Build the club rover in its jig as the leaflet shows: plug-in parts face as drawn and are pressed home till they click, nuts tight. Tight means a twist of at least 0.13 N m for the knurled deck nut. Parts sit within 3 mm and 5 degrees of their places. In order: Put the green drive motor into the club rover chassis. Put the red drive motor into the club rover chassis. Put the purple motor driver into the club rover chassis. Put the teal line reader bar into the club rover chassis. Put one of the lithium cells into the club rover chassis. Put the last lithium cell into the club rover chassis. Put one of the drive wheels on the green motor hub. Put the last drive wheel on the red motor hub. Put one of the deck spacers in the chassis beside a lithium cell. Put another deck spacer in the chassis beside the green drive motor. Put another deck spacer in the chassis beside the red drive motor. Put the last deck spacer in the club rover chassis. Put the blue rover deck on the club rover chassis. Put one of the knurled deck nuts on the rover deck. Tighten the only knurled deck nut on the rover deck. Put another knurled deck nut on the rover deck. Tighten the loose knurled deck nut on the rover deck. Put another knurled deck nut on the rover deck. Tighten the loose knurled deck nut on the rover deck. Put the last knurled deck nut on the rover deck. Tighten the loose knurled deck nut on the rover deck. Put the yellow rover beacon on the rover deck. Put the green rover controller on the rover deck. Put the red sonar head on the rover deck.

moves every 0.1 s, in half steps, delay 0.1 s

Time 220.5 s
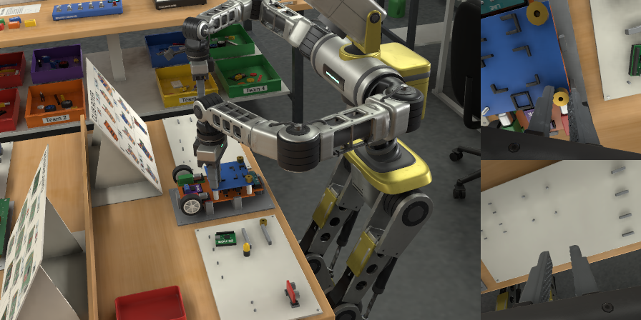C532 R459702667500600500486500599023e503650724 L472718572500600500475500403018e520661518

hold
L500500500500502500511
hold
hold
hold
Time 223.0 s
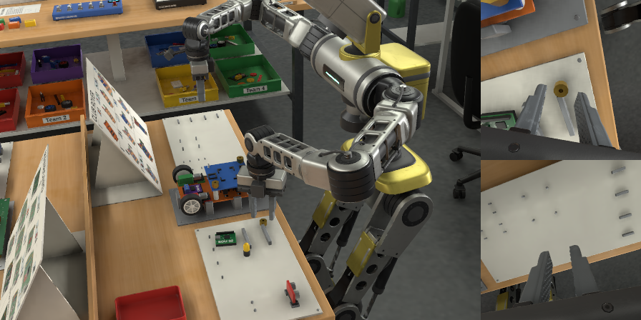C532 R459702667500600500486500599023e503650724 L501730553500600500596500473035e543664495

hold
L500510500
L500518500
L500522500
L500520500
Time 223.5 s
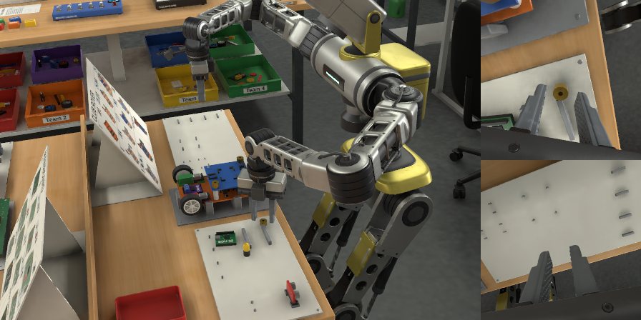C532 R459702667500600500486500599023e503650724 L501733553500600500596500473035e543665495

L500512502
L500504502
hold
L500500500500500500465
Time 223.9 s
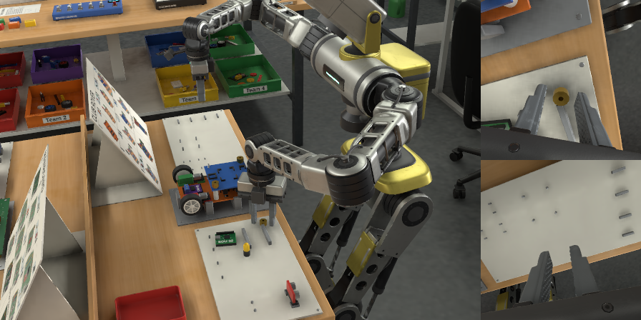C532 R459702667500600500486500599023e503650724 L501735553500600500596500473035e543667496

hold
hold
hold
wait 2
L500484500
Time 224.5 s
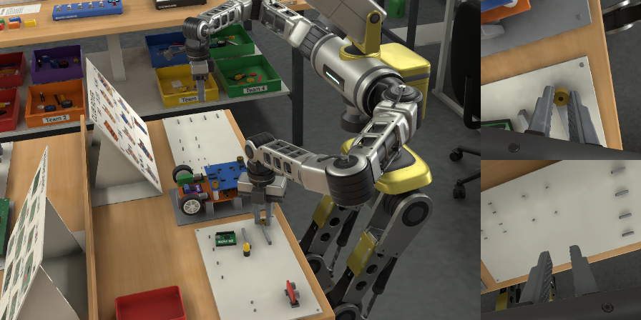C532 R459702667500600500486500599023e503650724 L501735553500600500596500473018e543667496

L500462502500496500500
L491438510500476500500
L483422519500454500500
L478430526500436498500
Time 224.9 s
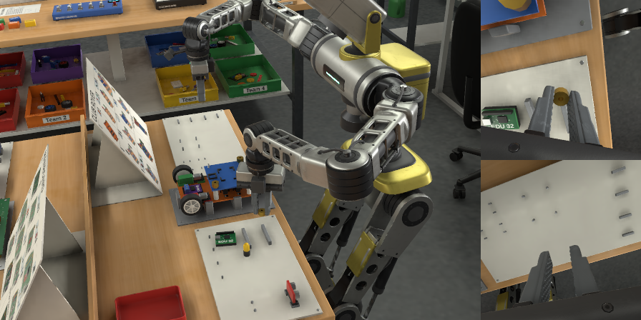C532 R459702667500600500486500599023e503650724 L500726554500600500599501484018e543664496

L475450529500426498500e468470523
L474466533500420500500
L474474533500420500500
L474480533500420500500
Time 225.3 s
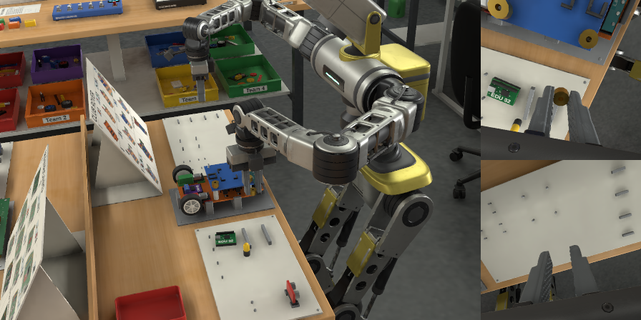C532 R459702667500600500486500599023e503650724 L495715561500600500593500538018e536658500

L474486531500420500500
L472490531500420502500
L472490533500422502500
L474492533500422500500
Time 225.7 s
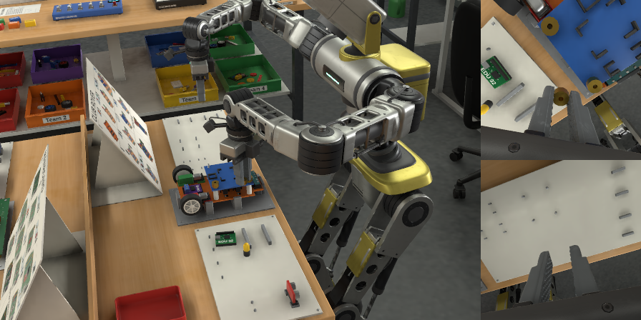C532 R459702667500600500486500599023e503650724 L489712568500600500556500583018e530656506

L474494533500420500500
L474496533500420500500e474488533
L474498531500420500500e476490531
L474498531500422500500e479492530
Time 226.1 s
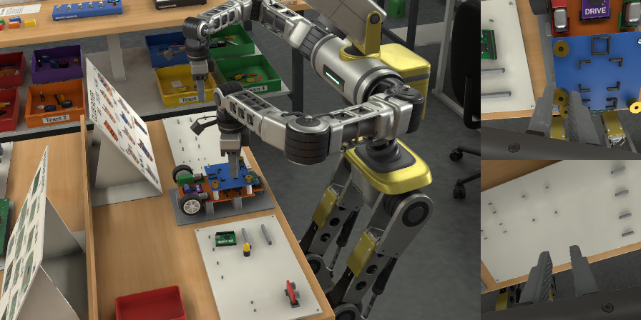C532 R459702667500600500486500599023e503650724 L483711575500600500501500600018e523654514

L474500531500422500500e478492534
L474498531500424502500
L474498531500426502500
L475498529500426500500
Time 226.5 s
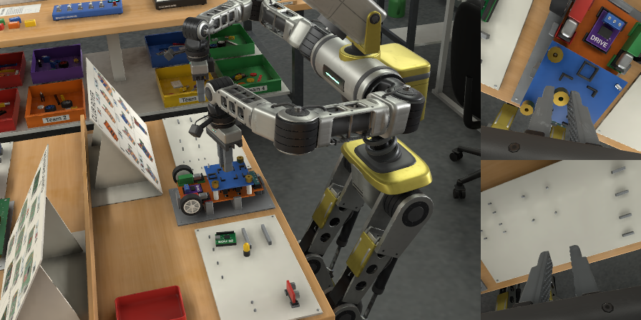C532 R459702667500600500486500599023e503650724 L478711581500600500447500585018e519652521

L477500530500426500500
L477500530500428500500
L477502528501430502500
L477502528501430502500
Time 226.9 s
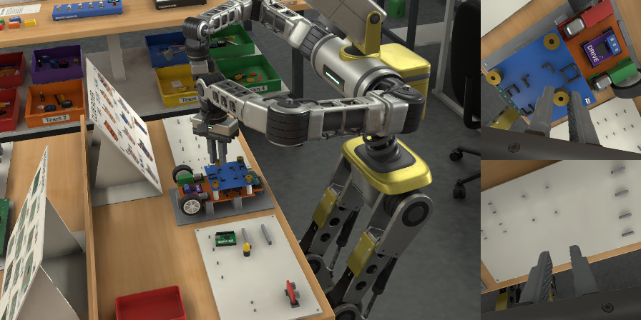C532 R459702667500600500486500599023e503650724 L473711588500600500411500546018e515651528

L477502528500432500500
L477504528500434500500
L480506524500438500500
L485510519500452500500
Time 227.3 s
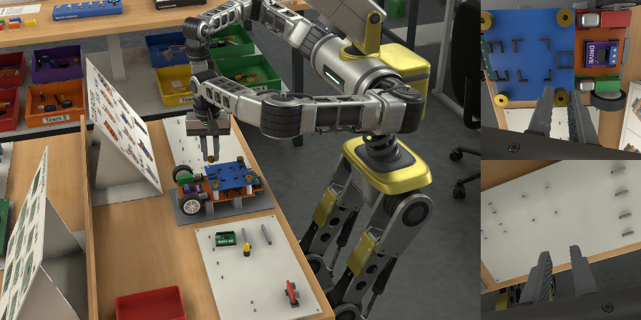C532 R459702667500600500486500599023e503650724 L469711593500600500400500504018e512651535

L489512514500466500500
L494508507500482500500
L498502501
hold
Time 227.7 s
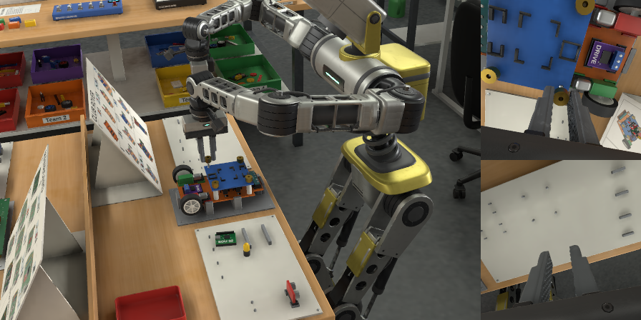C532 R459702667500600500486500599023e503650724 L466713596500600500403500477018e511652539

hold
L500504500
L500506500
L500508500
L500508500
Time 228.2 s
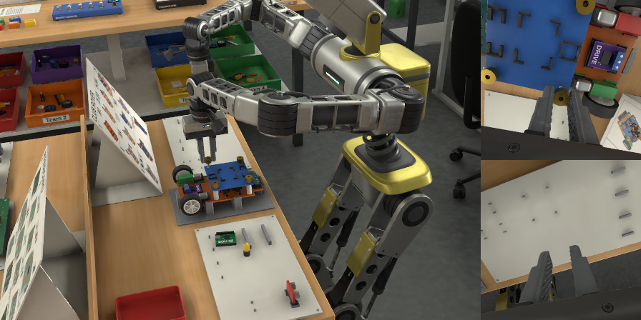C532 R459702667500600500486500599023e503650724 L466714596500600500403500477018e511653540

L500510500
L500510500
L500512500
L500510500
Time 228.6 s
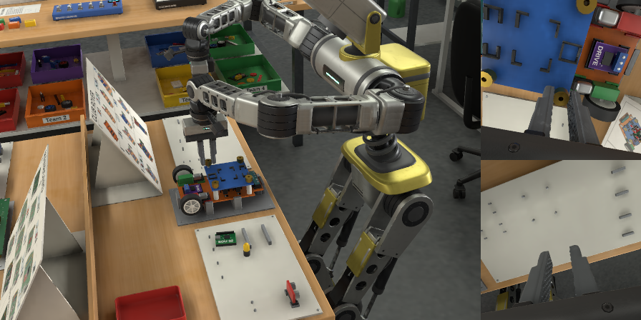C532 R459702667500600500486500599023e503650724 L466716596500600500403500477018e510654540

L500506500
hold
hold
L500504500500544500500
L500504500500590500500
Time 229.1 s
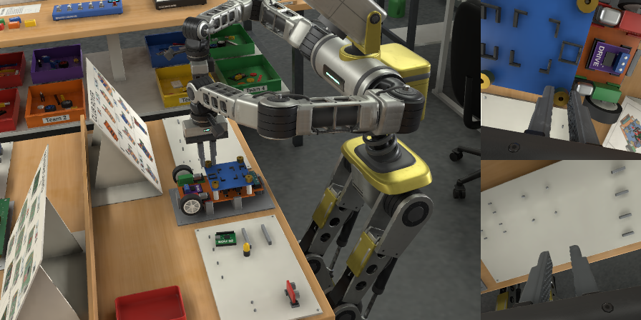C532 R459702667500600500486500599023e503650724 L466717596500600500403500477018e510654540

L500504500500610500500
L500504500500612500500
L500504500500612500500
L500504500500612500500
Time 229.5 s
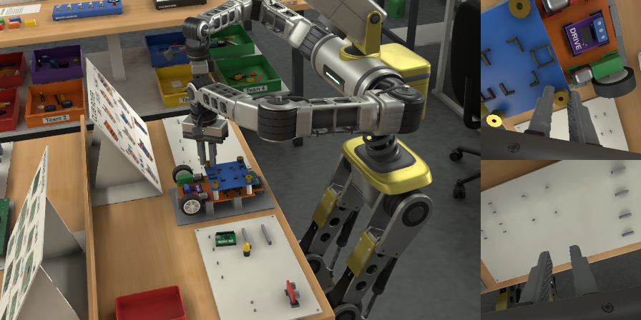C532 R459702667500600500486500599023e503650724 L466717596500600500411500546018e510655539

L500504500500612500500
L500504500500612500500
L500504500500612500500
L500504500500612500500
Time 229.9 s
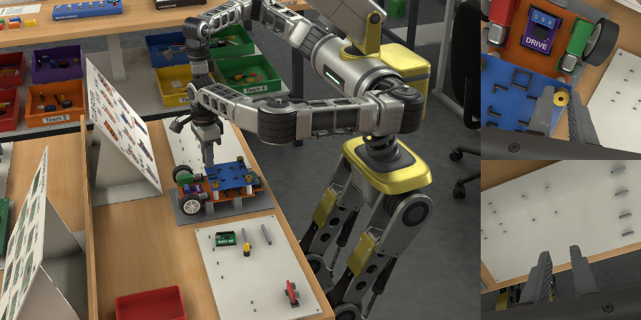C532 R459702667500600500486500599023e503650724 L466717596500600500463500593018e510657539

L500504500500612500500
L500504500500612500500
L500504500500612500500
L500504500500612500500
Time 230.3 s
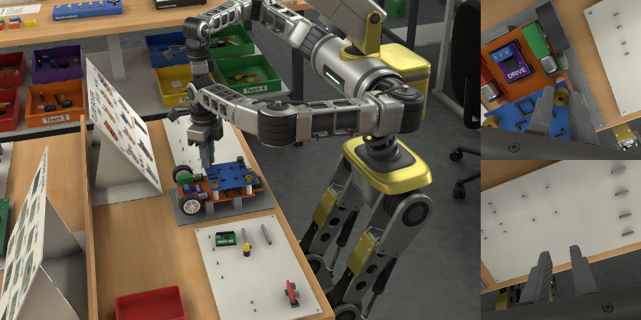C532 R459702667500600500486500599023e503650724 L466717596500600500551500586018e510658539

L500504500500612500500
L500504500500612500500
L500504500500612500500
L500504500500612500500
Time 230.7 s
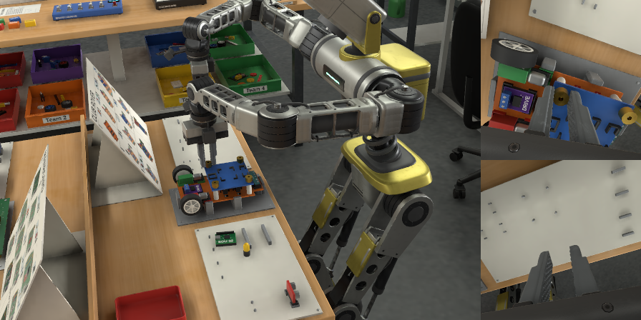C532 R459702667500600500486500599023e503650724 L466717596500600500597500522018e510659539

L500504500500612500500
L500504500500614500500
L500504500500614500500
L500504500500612500500
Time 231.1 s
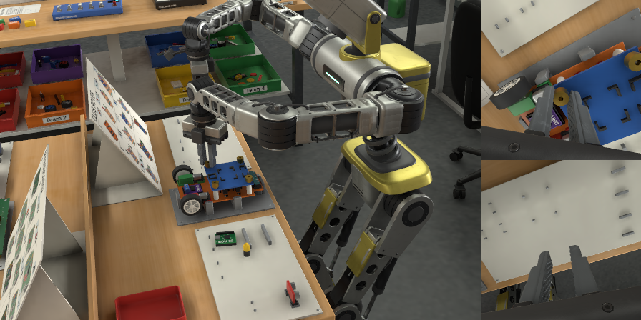C532 R459702667500600500486500599023e503650724 L466717596500600500588500453018e510660539

L500504500500612500500
L500504500500612500500
L500504500500612500500
L500504500500612500500
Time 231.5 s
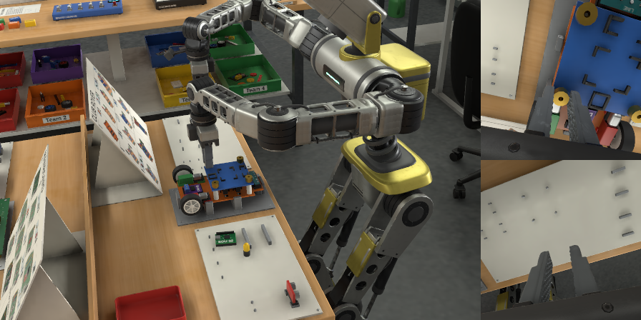C532 R459702667500600500486500599023e503650724 L466717596500600500516500401018e510660539

L500504500500612500500
L500504500500604500500
L500504500500568500500
hold
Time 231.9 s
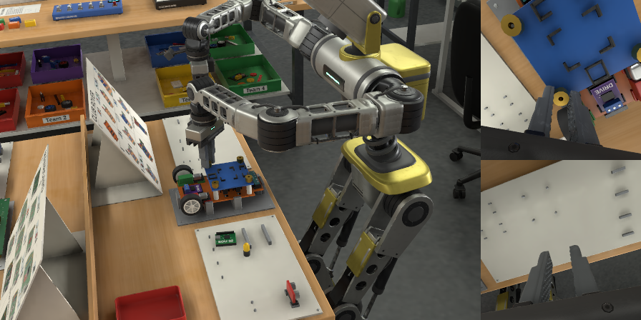C532 R459702667500600500486500599023e503650724 L466717596500600500441500419018e510661539

hold
hold
L500504500500500500510
L500504500500500500507
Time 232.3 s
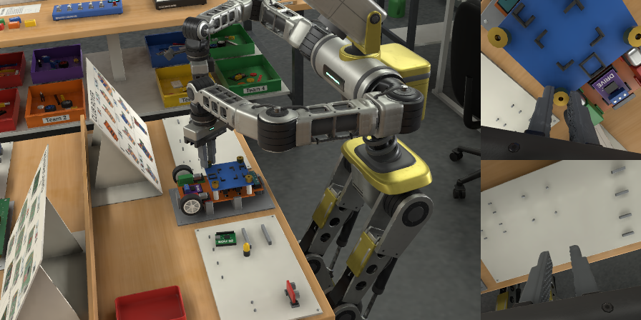C532 R459702667500600500486500599023e503650724 L466717596500600500432500426018e510661539

hold
hold
L500498500500476500500
L500498500500432500500
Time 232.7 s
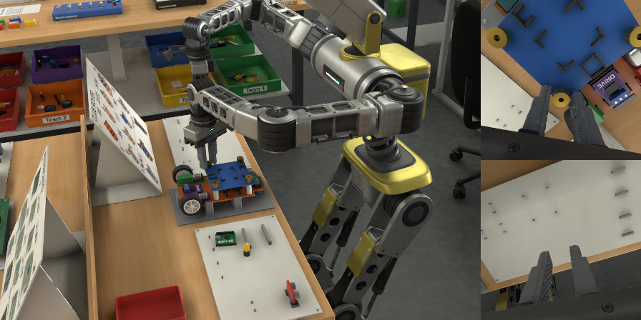C532 R459702667500600500486500599023e503650724 L466718596500600500432500426025e510661539

L500500500500398500500
L500500500500388500500
L500500500500386500500
L500500500500386500500
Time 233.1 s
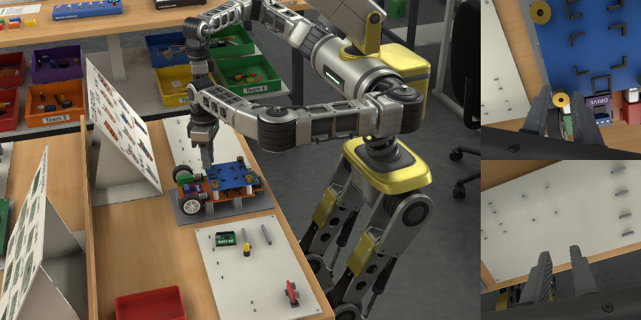C532 R459702667500600500486500599023e503650724 L466718596500600500489500401025e510661539

L500500500500386500500
L500500500500386500500
L500500500500386500500
L500500500500386500500e503490497
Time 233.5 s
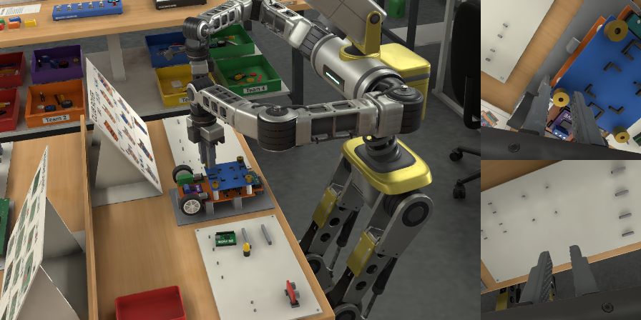C532 R459702667500600500486500599023e503650724 L466718596500600500559500419025e510660539

L500500498500386500500
L500500500500386500500
L500500500500386500500
L500500500500386500500
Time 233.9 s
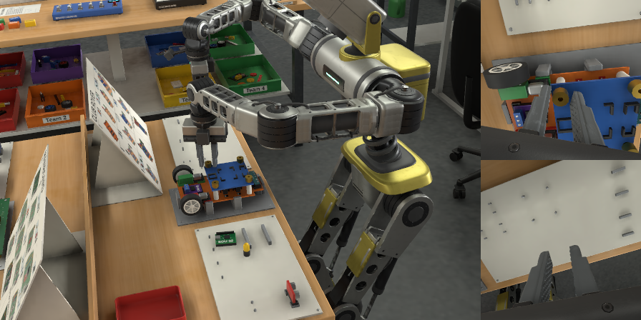C532 R459702667500600500486500599023e503650724 L466718596500600500600500500025e510659539

L500500500500386500500
L500500500500386500500
L500500500500386500500
L500500500500386500500
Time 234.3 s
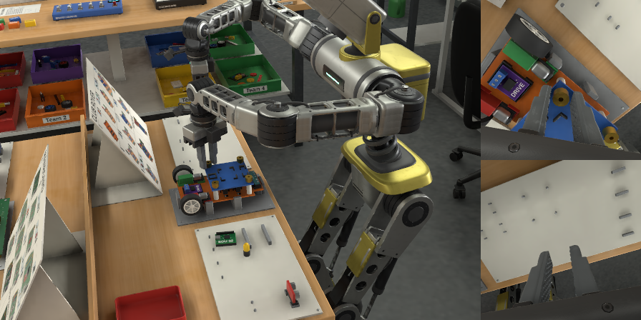C532 R459702667500600500486500599023e503650724 L466718596500600500575500567025e510658539

L500500500500386500500
L500500500500386500500
L500500500500386500500
L500500500500386500500
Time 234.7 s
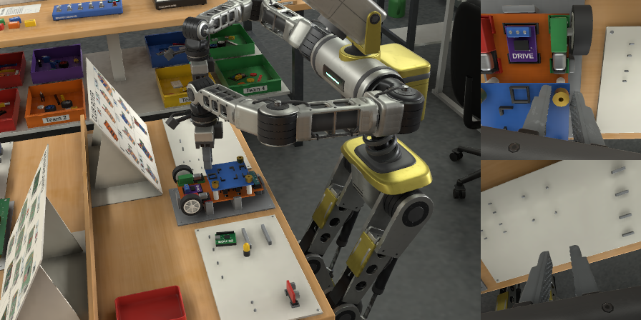C532 R459702667500600500486500599023e503650724 L466718596500600500500500600025e510657539

L500498500500386500500
L500498500500386500500
L500500500500386500500
L500502500500388498500
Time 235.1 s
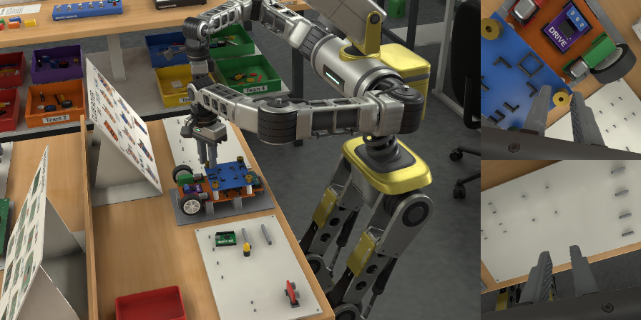C532 R459702667500600500486500599023e503650724 L466717596499600500419499559025e510656539

L500500500500412498500
L500500500500456500500
L500500500500488500500
hold
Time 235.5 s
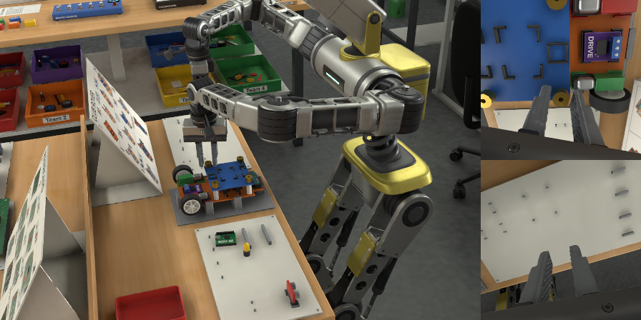C532 R459702667500600500486500599023e503650724 L466717596500600500400500503025e510655539

L500500500500500500488
hold
hold
hold
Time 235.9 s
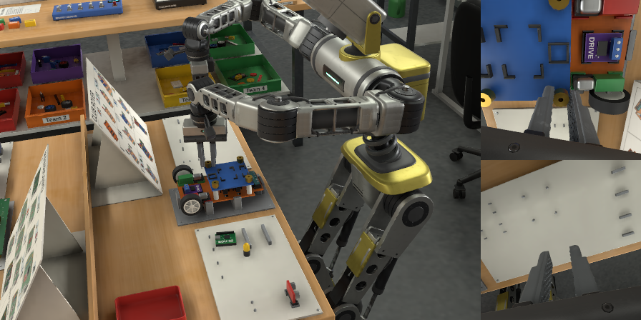C532 R459702667500600500486500599023e503650724 L466717596500600500400500502018e510655539

L500500500500526500493
L500500502500570500504
L500500500500602500500
L500500500500612500500
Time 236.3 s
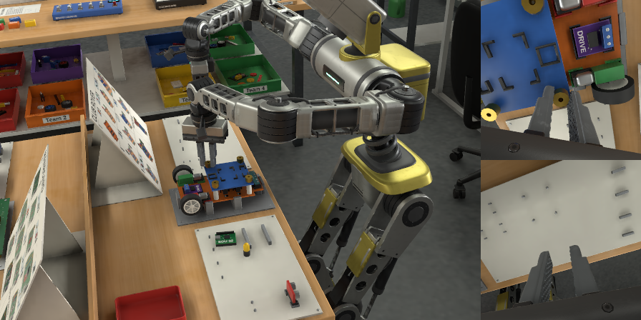C532 R459702667500600500486500599023e503650724 L466717596500600500406500534018e510656539

L500500500500614500500
L500500500500614500500
L500500500500614500500
L502500500500614500500
